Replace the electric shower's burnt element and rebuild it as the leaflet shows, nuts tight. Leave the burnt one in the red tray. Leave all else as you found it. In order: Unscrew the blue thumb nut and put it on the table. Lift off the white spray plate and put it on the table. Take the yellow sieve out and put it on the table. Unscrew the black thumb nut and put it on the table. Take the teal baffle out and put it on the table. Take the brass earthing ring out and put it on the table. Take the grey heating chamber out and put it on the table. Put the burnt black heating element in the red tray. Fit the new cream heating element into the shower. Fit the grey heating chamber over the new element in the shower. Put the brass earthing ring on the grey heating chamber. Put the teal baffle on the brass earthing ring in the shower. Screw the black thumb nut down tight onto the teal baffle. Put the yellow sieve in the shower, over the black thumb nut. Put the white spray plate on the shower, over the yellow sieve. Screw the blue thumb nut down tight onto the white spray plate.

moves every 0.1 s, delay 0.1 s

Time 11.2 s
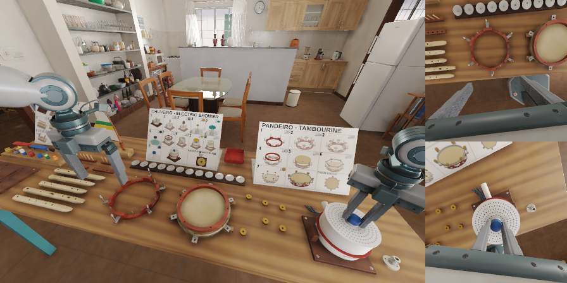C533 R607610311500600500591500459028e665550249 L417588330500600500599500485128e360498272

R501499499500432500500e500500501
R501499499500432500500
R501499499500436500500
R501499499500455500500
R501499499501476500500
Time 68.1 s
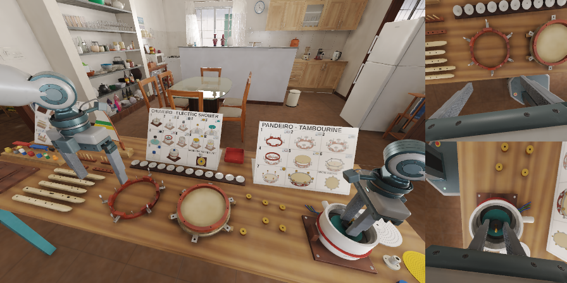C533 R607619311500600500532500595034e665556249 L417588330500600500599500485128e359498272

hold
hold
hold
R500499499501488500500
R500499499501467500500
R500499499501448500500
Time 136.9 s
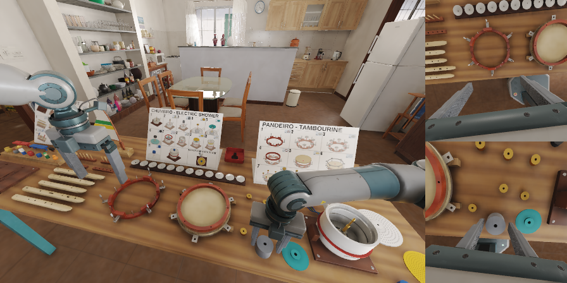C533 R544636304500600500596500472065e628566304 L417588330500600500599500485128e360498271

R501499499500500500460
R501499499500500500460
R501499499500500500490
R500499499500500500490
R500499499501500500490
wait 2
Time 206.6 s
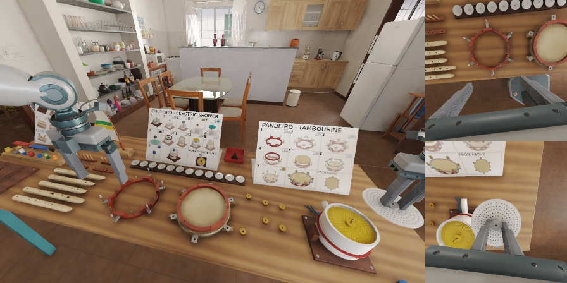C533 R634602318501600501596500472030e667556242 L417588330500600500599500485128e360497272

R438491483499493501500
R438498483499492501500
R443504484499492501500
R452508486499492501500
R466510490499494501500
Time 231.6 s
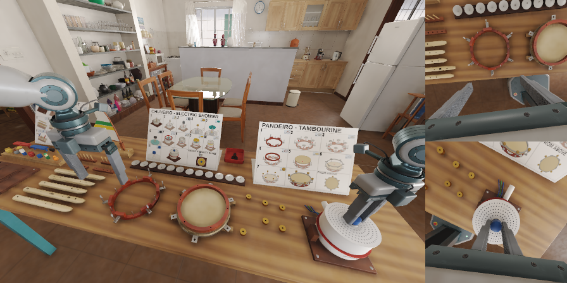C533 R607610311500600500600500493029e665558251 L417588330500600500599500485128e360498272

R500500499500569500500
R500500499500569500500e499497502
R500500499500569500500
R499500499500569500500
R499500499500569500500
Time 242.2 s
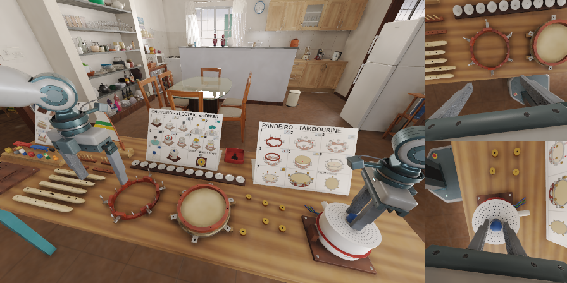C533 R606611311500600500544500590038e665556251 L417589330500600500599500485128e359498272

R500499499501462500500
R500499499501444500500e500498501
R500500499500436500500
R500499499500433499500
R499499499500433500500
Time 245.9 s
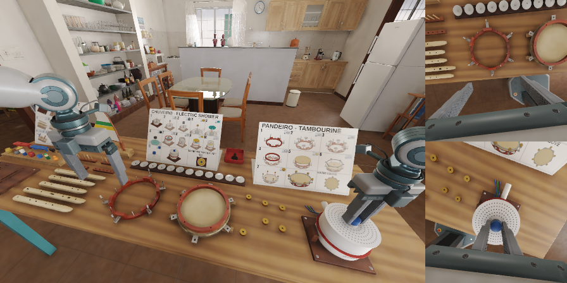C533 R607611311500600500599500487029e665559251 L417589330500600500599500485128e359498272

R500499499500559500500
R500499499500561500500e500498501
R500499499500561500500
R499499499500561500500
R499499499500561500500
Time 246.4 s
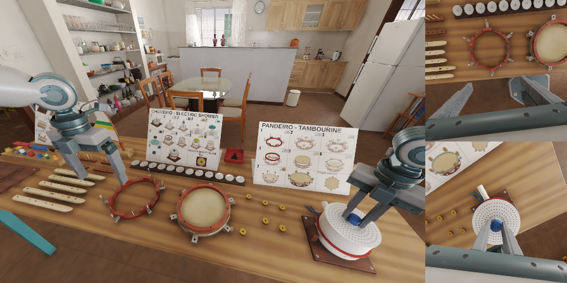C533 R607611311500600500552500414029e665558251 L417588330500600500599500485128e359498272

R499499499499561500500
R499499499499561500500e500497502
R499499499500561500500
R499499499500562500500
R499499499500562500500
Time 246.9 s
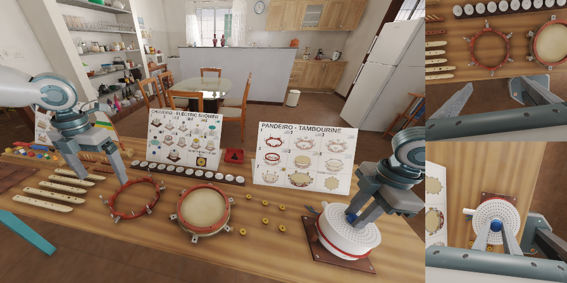C533 R607611311500600500455500411029e665558251 L417589330500600500599500485128e359498272

R499499500500561501500
R499499500500561501500
R499499500500559501500e500496501
R499499500500549501500
R499499500500537501500
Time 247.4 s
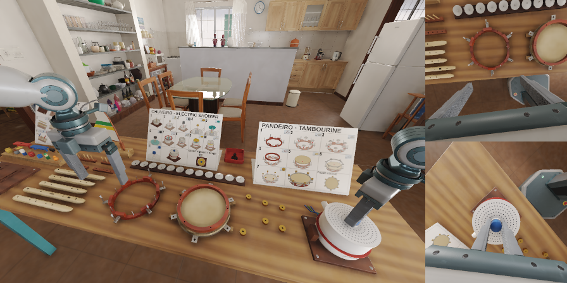C533 R607611311500600500404500472029e665557251 L417588330500600500599500485128e359498272

R500499500500528500500
R500499500500524500500
R500499500500519500500
R500499500500514500500
R500499500500510500500
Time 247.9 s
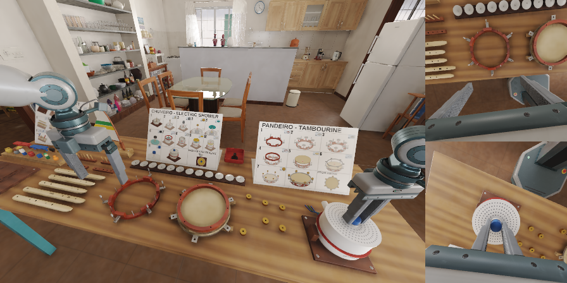C533 R607610311500600500400500502028e665557251 L417588330500600500599500485128e359498272

R500499500501508500500
R500499500501508500500
R500499500501508500500
R500499500500508500500
R500499500500508500500
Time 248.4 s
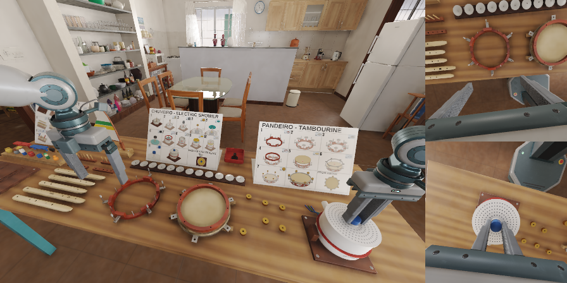C533 R607610311500600500401500512028e665557251 L417588330500600500599500485128e359498272

R500499500500508500500
R500499500501508500500
R500499500501508500500
R500499500501508500500
R500499500500508500500
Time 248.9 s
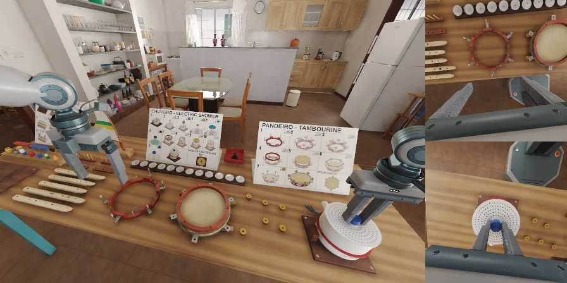C533 R607610311500600500403500524028e665557251 L417588330500600500599500485128e359498272

R500499500500508500500
R500499500500509500500
R500499500501509500500
R500499500501508500500
R500499500501508500500
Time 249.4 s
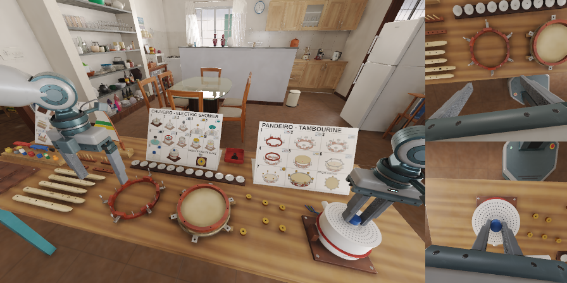C533 R607610311500600500406500534029e665557251 L417588330500600500599500485128e359498272

R500499500500508500500
R500499499500500500500
hold
hold
hold
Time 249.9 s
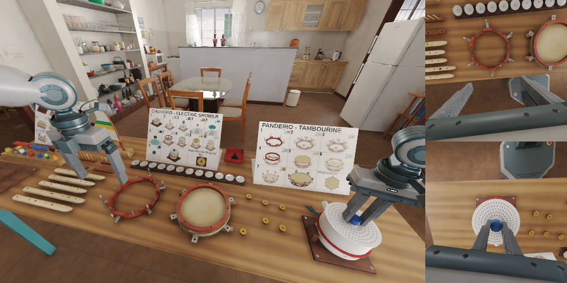C533 R607610311500600500407500537028e665557251 L417588330500600500599500485128e360498272

hold
R500499499500498500510
hold
hold
hold
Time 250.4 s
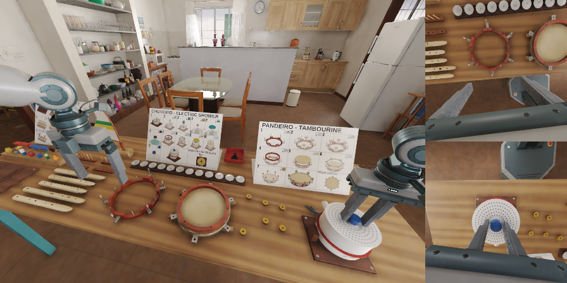C533 R607610311500600500406500535038e665557251 L417588330500600500599500485128e359498272

hold
R499494499
R499487499501500500540
R500473498501500500540
R501458495500500500540
R502450486500500500540
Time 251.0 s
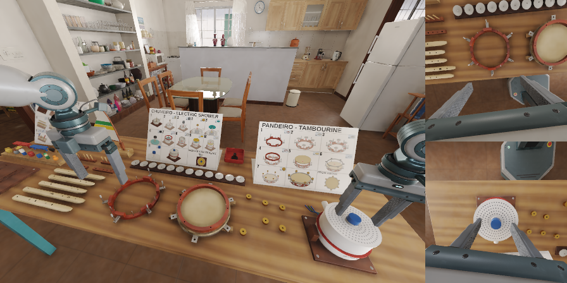C533 R607603310500600500406500535107e665555251 L417588330500600500599500485128e359498272

R504449475500500500520
R506460465
R508473460
R507486465
R505494473
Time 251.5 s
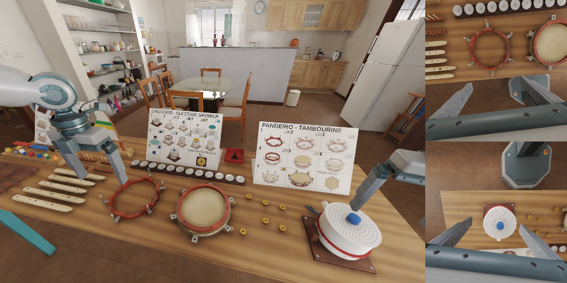C533 R609587298500600501406500535127e667550242 L417588330500600500599500485128e359498272

R502498484
R501499492
hold
hold
hold
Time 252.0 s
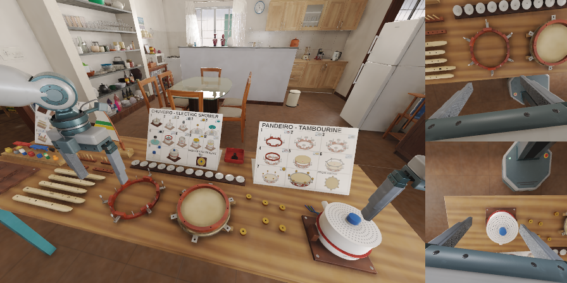C533 R610587294500600500406500535127e667550239 L417588330500600500599500485128e360498272

hold
hold
hold
hold
hold
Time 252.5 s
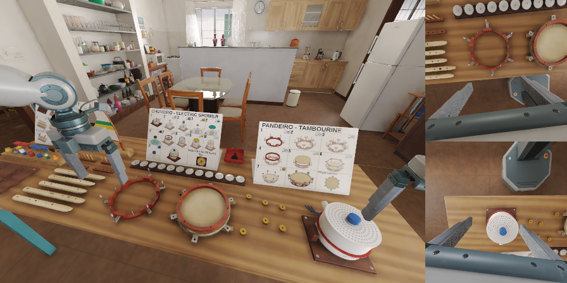C533 R610587294500600500406500535127e667550239 L417588330500600500599500485128e359498272

done
